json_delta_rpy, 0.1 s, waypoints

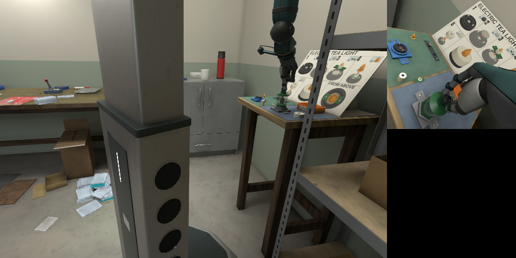R 567 3 907, 0 0 -100, 100 -3 0, 0, tips 4 36 125, 26 57 126, 7 45 70. Base. Camera -270 -431 1034, 58 73 -36, 79 -61 2

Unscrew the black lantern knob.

{"arm": {"position": {"x": 0.0, "y": -0.2, "z": -0.1}, "rotation": {"roll": 0.1, "pitch": 0.1, "yaw": -0.8}, "thumb": {"thumb_x": -3.4, "thumb_y": -2.0, "thumb_z": 0.0}, "index": {"index_x": 3.7, "index_y": 2.0, "index_z": 0.0}, "middle": {"middle_x": 0.0, "middle_y": 0.0, "middle_z": -0.8}}}
